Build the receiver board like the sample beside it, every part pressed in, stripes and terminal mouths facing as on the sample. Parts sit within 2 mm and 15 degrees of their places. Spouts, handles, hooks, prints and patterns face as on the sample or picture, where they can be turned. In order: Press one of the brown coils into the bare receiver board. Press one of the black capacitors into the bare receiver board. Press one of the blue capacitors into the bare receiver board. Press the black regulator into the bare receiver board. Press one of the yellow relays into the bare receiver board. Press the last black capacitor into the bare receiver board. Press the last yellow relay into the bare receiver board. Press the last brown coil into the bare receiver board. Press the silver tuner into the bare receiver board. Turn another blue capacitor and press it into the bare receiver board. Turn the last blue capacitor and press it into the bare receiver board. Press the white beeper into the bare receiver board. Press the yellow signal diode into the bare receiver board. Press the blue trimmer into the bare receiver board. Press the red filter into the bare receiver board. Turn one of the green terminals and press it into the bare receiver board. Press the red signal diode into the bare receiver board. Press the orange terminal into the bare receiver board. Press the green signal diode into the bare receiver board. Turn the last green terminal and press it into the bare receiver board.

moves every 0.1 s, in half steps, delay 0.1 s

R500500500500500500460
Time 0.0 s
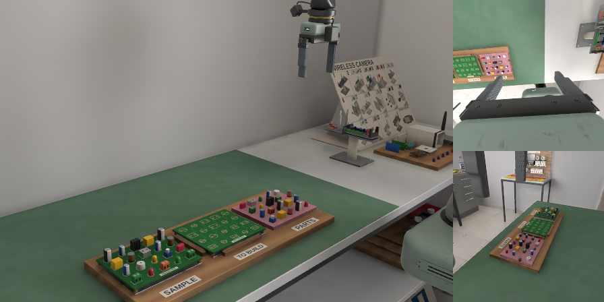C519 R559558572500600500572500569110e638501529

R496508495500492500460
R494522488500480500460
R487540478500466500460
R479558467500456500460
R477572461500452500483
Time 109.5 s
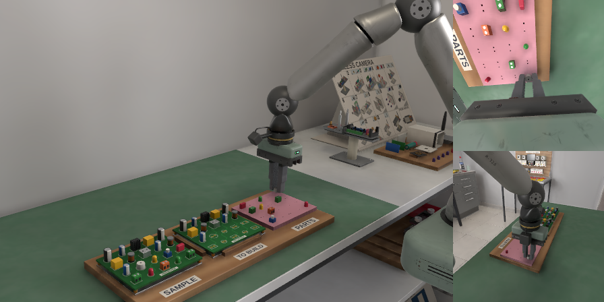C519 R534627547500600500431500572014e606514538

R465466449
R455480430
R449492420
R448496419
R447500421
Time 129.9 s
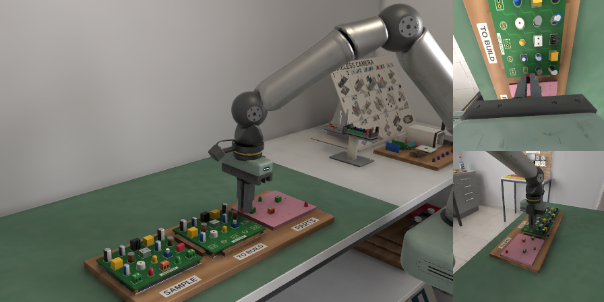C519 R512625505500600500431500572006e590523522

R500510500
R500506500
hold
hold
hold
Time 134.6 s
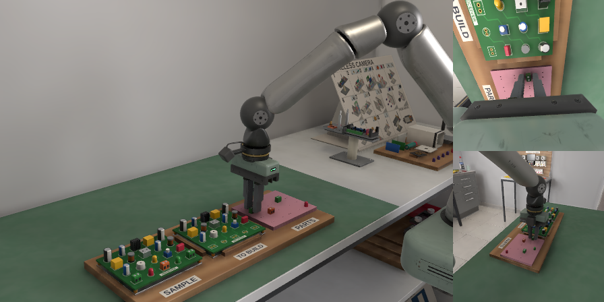C519 R517631520500600499431500572017e592522529

R500500500500500500483
hold
hold
hold
hold
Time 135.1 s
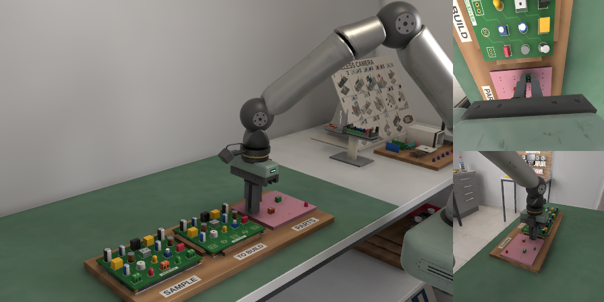C519 R517631520500600499431500572009e592522529

hold
R500490500
R500480497500506500500
R493468485500530500500
R486462472501558498500
R478470459501584498500
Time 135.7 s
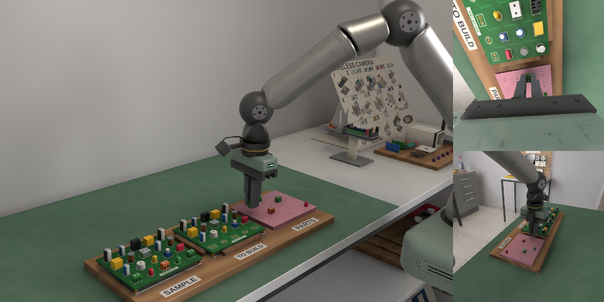C519 R515625517500600500449500586009e593520526

R474484451500604500500
R474494448500612500500
R472498447500614500500
R473500445500614500500
R473500445500614500500
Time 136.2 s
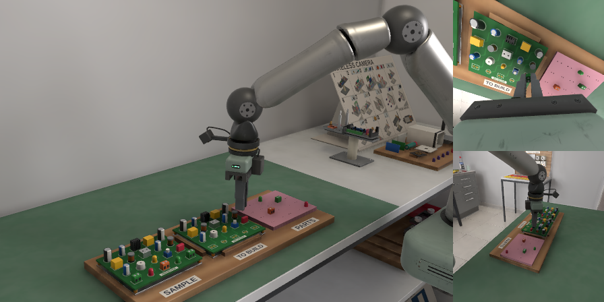C519 R508622503501600500549500587009e589524512

R472500447500614500500
R472502447500614500500
R472502447502616501500
R472500447502616501500
R472502447500614500500e487538440
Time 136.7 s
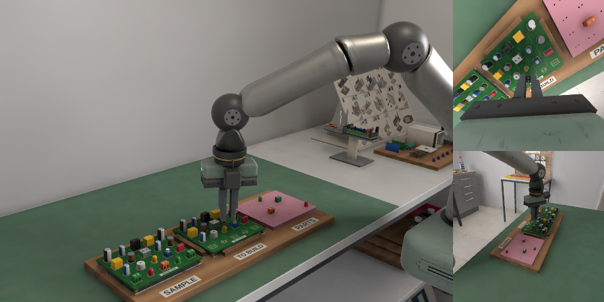C519 R500622488500600500600500496009e584532497

R474506448500610500500e486540445
R477512451502594501500
R480518460500574503500
R488520476499542502500
R495516494
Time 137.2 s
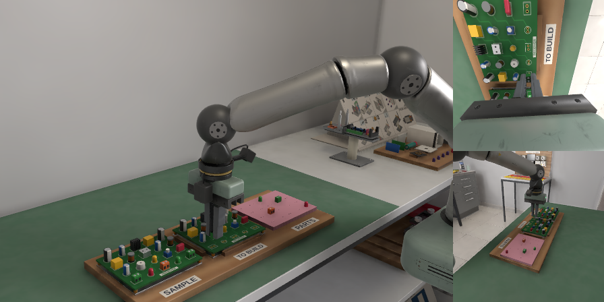C519 R495625477500600500571500429009e581541487

R499510502500502500500
R500506500
hold
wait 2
R502502501
R502504501
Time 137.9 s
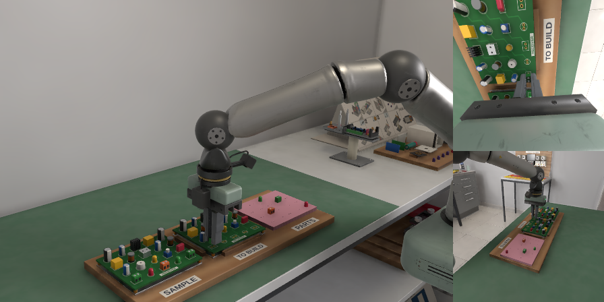C519 R494628477500600500569500428009e581543486

R500506500
R500510500
R500512500
R502512501
hold
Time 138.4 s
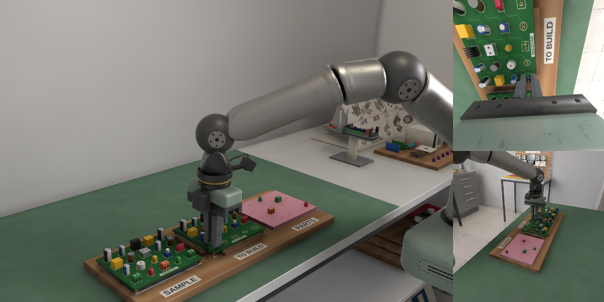C519 R494629477500600500569500428009e580543486

R502510501
hold
hold
R502516501
R502522501
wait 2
R502528501
R502534501
hold
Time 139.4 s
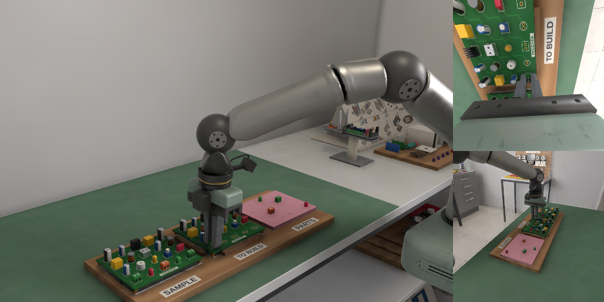C519 R494629477499600500569501428009e580543486

R502530501
hold
hold
R502514501
R502506501501500498510
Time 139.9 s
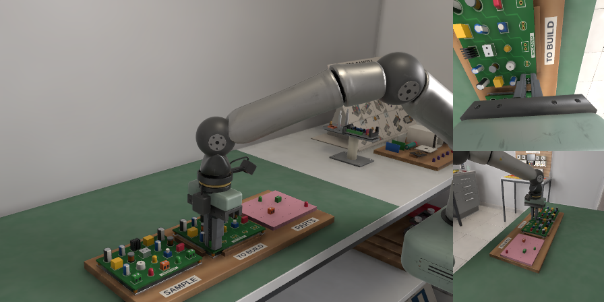C519 R494631477500600500569500428009e580544486

R500502503501500498509
R501502498
R500500500
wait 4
R500492500
R500482500
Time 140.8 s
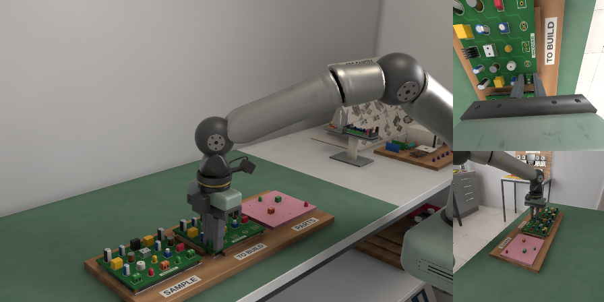C519 R494630477500600501569500428018e580544486

R500480500
R498482499
hold
R500496500
hold
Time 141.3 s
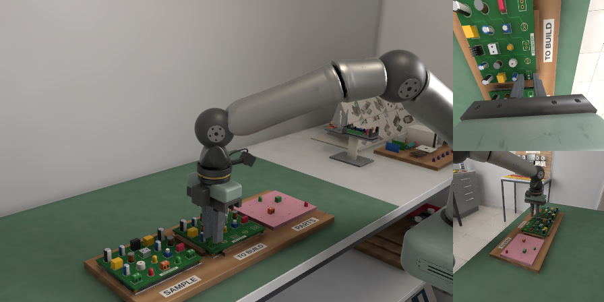C519 R494626477500600501569500428018e581542486

R501500498500500500482
hold
hold
hold
R500502500
R500506500
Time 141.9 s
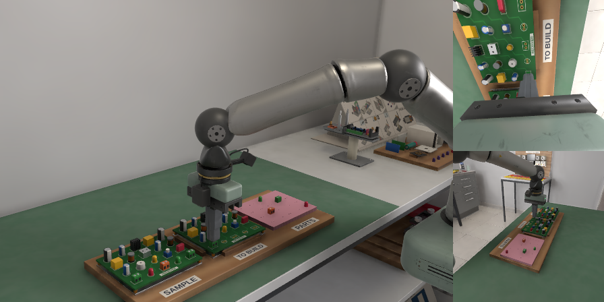C519 R494626476500600501569500428000e581542486

R500510500
R500510500
R500512500
R500516500
R500520500
R500524500
R500526500
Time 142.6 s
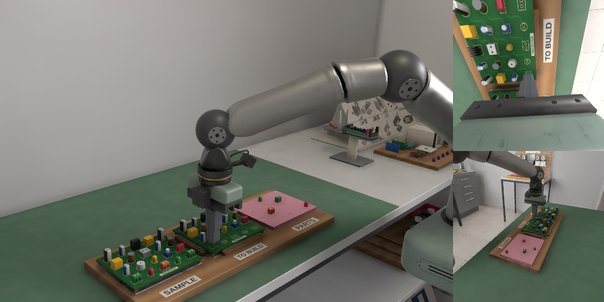C519 R494627476500600500569501428000e580543486

hold
hold
R502532501
R502536501
R502538501
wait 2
R502542501
R502548501
hold
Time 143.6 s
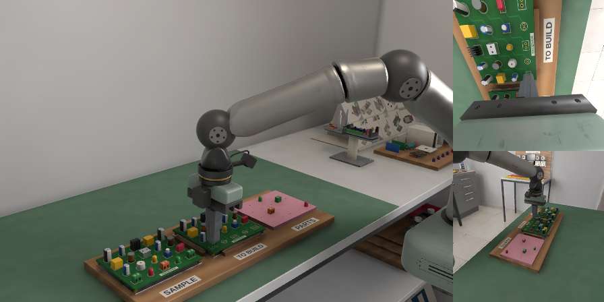C519 R494627476499600500569501428000e580543486

hold
R500536503
R499526502
R499516502
R499506502
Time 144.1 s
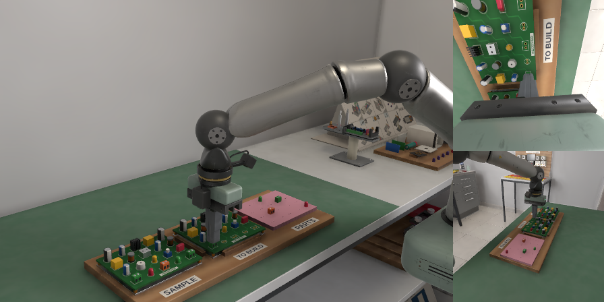C519 R494627476500600500569500428000e580543486

R499496502
R499488502
R500486500
hold
hold
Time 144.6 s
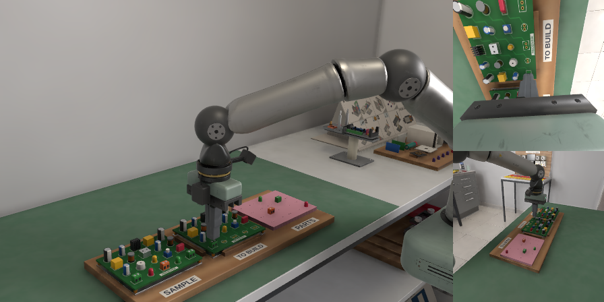C519 R494625477500600501569500428000e581542487

hold
R504492505
R513484512
R532486531
R552496551499500502518
R568500565
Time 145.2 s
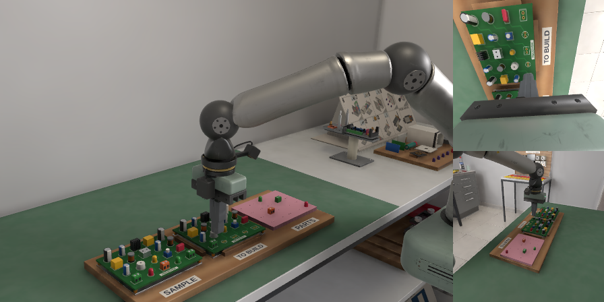C519 R499623481500600500569500428002e586534489

R578500573
R580500577
R579500578
R580502577
R580502577
